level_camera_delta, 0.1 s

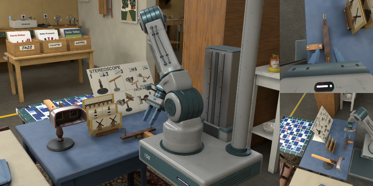R 39 569 1346, -44 85 -29, -55 0 83, 46. Base. Camera 644, 0 30 95, 100 0 0

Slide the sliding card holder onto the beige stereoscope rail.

R498507500 B500500500
